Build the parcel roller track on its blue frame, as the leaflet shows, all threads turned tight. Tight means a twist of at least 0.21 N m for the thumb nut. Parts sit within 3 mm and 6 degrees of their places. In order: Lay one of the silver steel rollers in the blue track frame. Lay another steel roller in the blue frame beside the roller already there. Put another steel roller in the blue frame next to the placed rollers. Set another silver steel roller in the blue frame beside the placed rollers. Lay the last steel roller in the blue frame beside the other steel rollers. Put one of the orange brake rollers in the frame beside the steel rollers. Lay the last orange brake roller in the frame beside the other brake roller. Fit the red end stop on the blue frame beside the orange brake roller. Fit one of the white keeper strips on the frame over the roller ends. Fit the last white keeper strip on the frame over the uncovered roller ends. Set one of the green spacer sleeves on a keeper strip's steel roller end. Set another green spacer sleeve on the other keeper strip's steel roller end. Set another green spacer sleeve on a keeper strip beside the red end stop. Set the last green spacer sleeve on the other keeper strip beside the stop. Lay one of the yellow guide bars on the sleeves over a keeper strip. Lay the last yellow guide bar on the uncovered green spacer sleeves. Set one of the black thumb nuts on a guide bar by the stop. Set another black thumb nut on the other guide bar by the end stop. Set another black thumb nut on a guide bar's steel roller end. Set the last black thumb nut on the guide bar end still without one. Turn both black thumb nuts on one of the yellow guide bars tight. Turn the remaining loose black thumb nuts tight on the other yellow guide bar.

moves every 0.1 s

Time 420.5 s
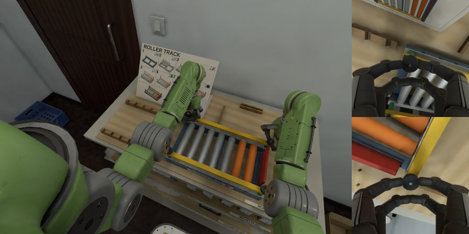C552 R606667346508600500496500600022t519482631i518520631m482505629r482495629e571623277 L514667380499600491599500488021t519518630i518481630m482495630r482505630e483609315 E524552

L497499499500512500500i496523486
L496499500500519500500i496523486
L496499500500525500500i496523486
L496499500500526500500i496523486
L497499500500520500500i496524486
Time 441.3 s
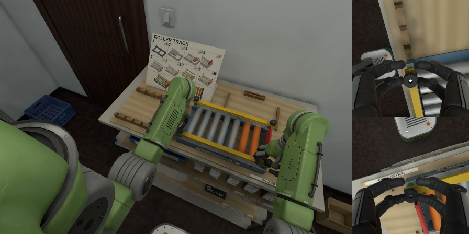C552 R588663319494600494430501572018t519483630i518517630m482519631r482481631e562619254 L501665364494600505568500573018t519517630i518483630m482480632r482521632e473613292 E524552

R496502507500561501500m500494498e501502500 L509500502500561500500m500510495
R498502507500561501500e501509501 L510501500500561500500m500511495r500487495
R500502507500561501500m500494498r500507498e501506501 L510501498500561500500r500486494e499502499
R501502507500561500500m500493498e501501500 L510500496500561499500m500512494r500486494e500506499
R503502506500561500500e500499500 L510500494500561499500r500485494e499503499
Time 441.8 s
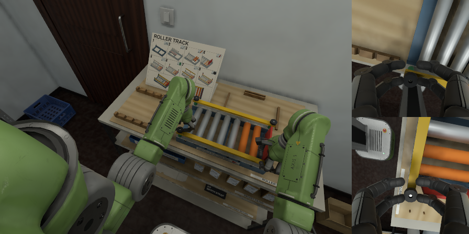C552 R587662323492600502523500597018t519483630i518517630m482519631r482481631e562619254 L505664366501600508598501483018t519517630i518483630m482480632r482521632e472613291 E524552

R505502505501561501500e500499499 L508500492500561500500e499498499
R505502503501552501500r500508497e500499498 L506500492500552500500m500513493r500484493e500500500
R503502501501529500500m500492497 L503500494500529499500m500514493
R501502499500509500500 L501500496500509499500
Rr500509497e503528507 Lm500516492r500484492
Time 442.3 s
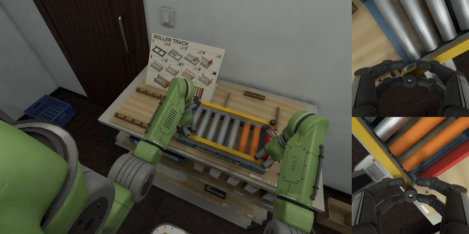C552 R589663326496600507586500550018t519483630i518517630m482519631r482481631e562619253 L509665363507600505555500416018t519517630i518483630m482479632r482519632e472613291 E524552

Rm500491497
R500499499500500500500 L500499499500500500500m500517491
Rm500491496r500509496 Lm500518491r500484491
Rm500490496r500510496 Lr500483491
Lm500519490
R499499499500500500500m500490495r500510495 L499499499500500500500
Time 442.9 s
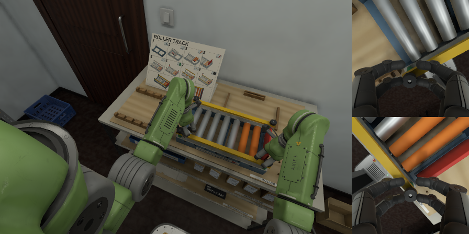C552 R589663326496600507587500550018t519483630i518517630m482519632r482481632e562619253 L509665364507600505554500416018t519517630i518483630m482479631r482519632e472613291 E524552

Lm500520489r500483490
Rr500511494 Lr500482490
Rm500489494 Lm500521489
Rt500497500i500502500m500492494r500509494 Lt500503500i500496500m500518489r500485490
R499501498501499500500t500492500i500508501m500498495r500502495 L499499498500498500500t500509500i500491500m500512490r500491491
R499502498501497500500t500491501i500509501m500500495r500499495 L499499498500497500500i500491500m500510491r500493491
R499499497500495500500t500493500i500507500m500502496r500498496 L499497498500495500500m500509492r500494492
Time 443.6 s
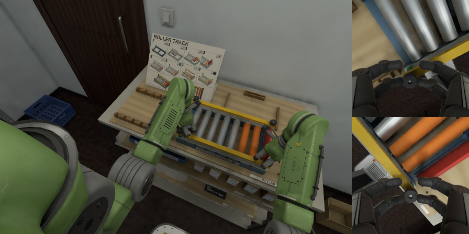C552 R589664326496600507586500552030t519477631i518523631m482519629r482481629e562620252 L508665363507600505556500417032t519524630i518477631m482479629r482520629e472614291 E524552

R499496497500492500500t500497500m500503498r500497498 L499494498500492500500m500508493r500495494
R497495495500474500500m500504501r500496501 L496492500500474500500m500507495r500496496
R495495492500453500500m500505503r500495503 L494492502501453500500m500506496r500497498
R495496491500442500500m500505503r500495503 L493495502500441500500m500504497r500498499
R496498491500439500500m500503502r500497502 L492498502500439500500m500494503r500506504
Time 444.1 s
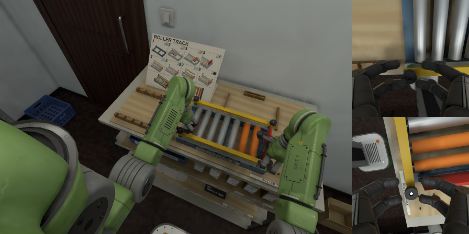C552 R587662324493600504552500586037t519474631i518526630m482524629r482476629e562615252 L507663365504600508588500453036t519526630i518474631m482484625r482517625e472616291 E524552

R498500491500439500500 L491500501500439500500m500490506r500508506
R500500491500439500500m500501501r500499501e500490502 L491500499500439501500r500508505
R502500491500439500500e501495503 L491500496500439501500m500494503
R504500491499439500500e501498503 L492500494500439500500e502504502
R505499492499439500500 L493499493500439500500e502504503
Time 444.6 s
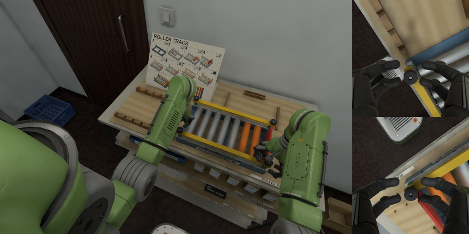C552 R587661320493600496446500584037t519474631i518526630m482526631r482474631e562610252 L502662364495600507581500558036t519526630i518474631m482475630r482526631e473618292 E524552

R506499493500439500500 L494498492500439500500
R508499495500438500500 L497500490500439500500
R509499497500439500500e500494501 L499500490500439500500e501496502
R508499500500439500500e501515503 L501499490500440500500e500487501
R508500502500439500500e500518502 L502500490499440500500e500487500
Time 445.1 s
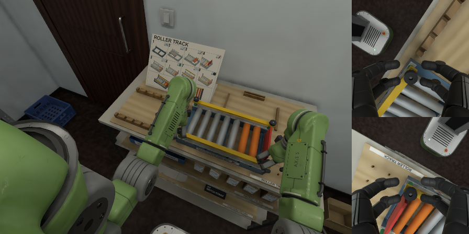C552 R592662317501600491401500489037t519474631i518526630m482526631r482474631e561610252 L500663360492600499483500599036t519526630i518474631m482474630r482526631e473619293 E524552

R507500503500439500500e500511501 L504500491499439500500e500493501
R507498505501439500500e500503500 L506498493500439500500e500495501
R505500506500439500500e499503499 L507500494500439500500e500498501
R503499507500439499500e500504500 L508500496500439500500e500499501
R501499508501439500500e499501499 L508499498500439500500e500503502
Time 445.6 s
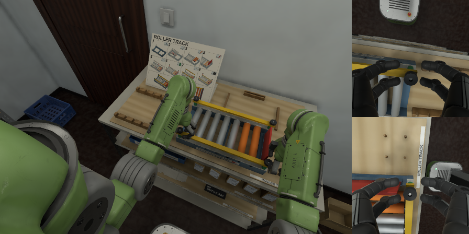C552 R596662321508600498476500403037t519474631i518526630m482526631r482474631e561613252 L504663356498600492402500519036t519526630i518474631m482474630r482526631e472616293 E524552

R499500508501439500500 L508499500500438500500e500507502
R497499508500439500500 L508499502500438500500
R495499507500439500500 L507499503500439500500e501512503
R494499506501439500500 L506499505500439500500
R493500504501439500500 L505500507500439499500e501512503
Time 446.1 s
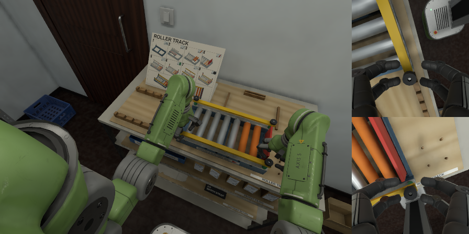C552 R594661326505600506577500436037t519474631i518526630m482526631r482474631e561609251 L508662358506600495440499420036t519526630i518474631m482474630r482526631e473621294 E524552

R492503502500439500500 L503503507501439500500
R491506501500442500500 L501506507501442500500
R494505500500461500500 L500505505500461500500
R497501500501484500500 L499502502500484499500
hold
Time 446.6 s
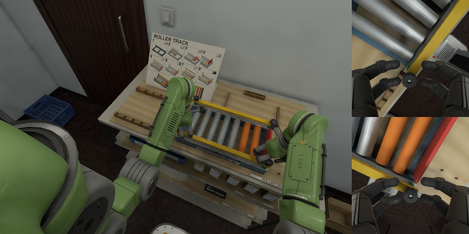C552 R591663327499600508599500510037t519474631i518526630m482526631r482474631e561607251 L509664361508600501515500401036t519526630i518474631m482474630r482526631e473627295 E524552

hold
R500499498
hold
hold
R500500498
L500499499
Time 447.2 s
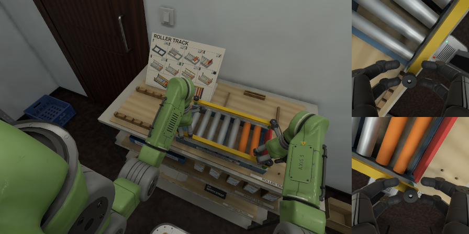C552 R591663327499600509600500510037t519474631i518526630m482526631r482474631e561607250 L509664361509600501515500401036t519526630i518474631m482474630r482526631e473627294 E524552

hold
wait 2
R499500500500501500500t500505500i500495500m500495500r500505500 L500499499500501500500t500493501i500505500m500505500r500495500
R499500500499503500500 L500499498500503500500
R500499500499506500500t500505500i500495500m500495500r500505500e501505503 L500499498500506500500i500505500m500505500r500495500
R501499499500511500500i500495500m500495500r500505500 L500500497500511500500i500505500m500502500r500495500
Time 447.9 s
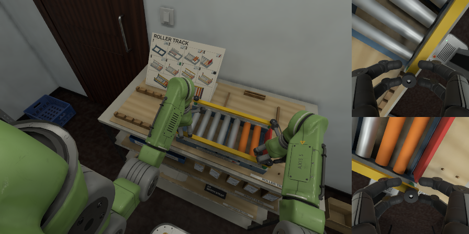C552 R591663327499600508600500505027t519478631i518522630m482522631r482478631e561607251 L509664361509600501510500401025t519520631i518478631m482477631r482522631e473627294 E524552

R504499498501529500500t500502500i500495500m500495500r500505500e500513501 L499500495500529500500i500505500m500499500r500495500
R507499497500548500500t500502500m500500499e501515502 L498499491500548500500t500499500m500499500
R508500495500559500500t500503500m500501500r500500499e501512503 L497499490500559500500t500502500i500501500m500501500r500499500e499489498
R507500494500561500500t500500499i500498499m500496498r500504498 L495499492500561500500t500497497i500507496m500510496r500492495
R506500493500561499500t500501498i500495498m500492498r500507497 L493500494500561500500t500491494i500515491m500519491r500483490
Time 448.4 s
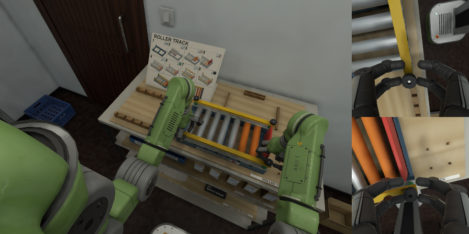C552 R594663326504600507579501439019t519481631i518517630m482521631r482480630e561614252 L508664358507600495443500418021t519520631i518483630m482477631r482520631e473623294 E524552

R505500493500561499500t500502498i500494497m500491497r500509497 L492500495500561500500t500485491i500522486m500526485r500475484
R503500491500561500500t500503499i500494498m500491497r500510497 L492499496500561500500t500490494i500515491m500523487r500477486
R502500490500561500500t500503499i500496498m500490496r500511496 L492499498500561500500t499498499i500504499m500520489r500480488
R500500490500560500500i500497499m500490496r500512495 L492499500500561500500t500507505i500486508m500504501r500499501
R498500490499560500500t500502499i500497499m500489495 L492499502501561500500t500507505r500498501
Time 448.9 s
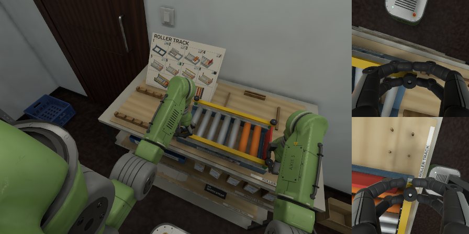C552 R596663321508600498470501405009t519485628i518510627m482519631r482480631e562617253 L504664356498600491403500525000t518511626i518495624m482480630r482519630e473615292 E524552

R496501491499561500500t500498502i500507503m500497499r500504499 L494499503501561500500t500506505m500505501
R495501491500561500500r500505499 L494500504500561500500t500502502
R493501492500561500500t500498502i500507503r500505499e501499501 L496500506500561500500m500506499r500495499e501500501
R492501494500561501500r500506499e501493500 L497500507500561500500e501506501
R491501496500561501500m500496500r500507499 L499500507500561501500m500506498r500494498e501503500
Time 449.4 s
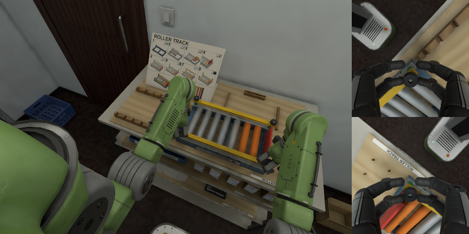C552 R592663318503600493403501474017t519483630i518516630m482519631r482479631e562618253 L500664359493600497469500595018t519517631i518483630m482481632r482521632e472613292 E524552

R491501498499561501500m500495499r500507498e501496501 L501500507501561501500r500493497e501503500
R491501500499560501500r500508498e501494501 L504500507500561500500m500506498r500492497e501503500
R491502502500560501500r500508497e500498499 L505500506500561500500m500507498e500505500
R492502504500561501500m500493498e500504501 L507500505500561500500m500507497r500491496
R493502505500561501500r500508497e501506501 L508500503500561500500e500501499
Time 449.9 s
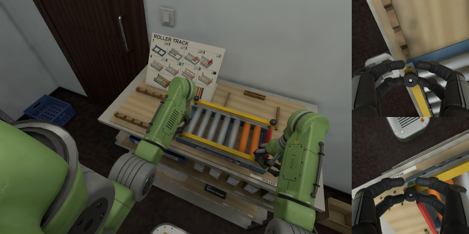C552 R588662320494600495442500582018t519483630i518516630m482520632r482481632e562617253 L502664365494600506579501562018t519517631i518483630m482481632r482520632e472613292 E524552

R495502506500561501500m500492497r500509497e500503500 L509500501500561499500m500508497r500490496e499502499
R497502507500561501500e500500499 L510500499500561499500r500490496e499504499
R499502507500561501500m500491496r500509496e500498500 L510500497500561499500m500509496r500490495e500502499
R501502507500560501500m500490496r500510496e500500500 L510500495500560499500r500490495e500500499
R503502506501560501500e500500500 L509500493500561499500r500490495e500501500
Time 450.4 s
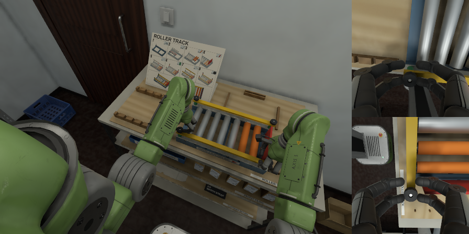C552 R587663324493600503547500588018t519483630i518516630m482520632r482481631e562617253 L507664365503600507590500457018t519517631i518483630m482480632r482519632e472613291 E524552

R504501505501557500500m500489496r500511496 L507500492500557500500m500510496r500490495
R503501502501537500500 L504500494500536500500m500511495r500490495
Rm500488495r500511495 L502500496500513499500m500512495
R499502499 L501500498500502499500r500489494
Rm500487494r500512494 Lm500513494
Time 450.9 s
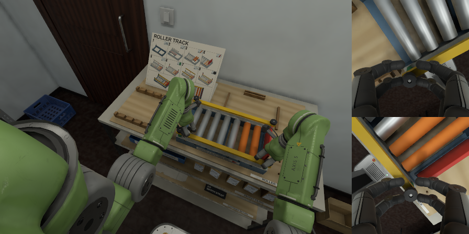C552 R589662326496600507586500551018t519483630i518516630m482520632r482481631e562619253 L508664363507600505555500416018t519517631i518483630m482480631r482518631e472613291 E524552

R500499499500500500500
Rm500486493 Lm500514494
Rr500513494 L500499498m500514494
Rm500485493
Rt500498500i500503500m500487493r500511494 Lt500503500i500498500m500512494r500491494
R499500499500499500500t500492500i500509500m500493493r500505494 L500499498500498500500t500508500i500492501m500507495r500497495
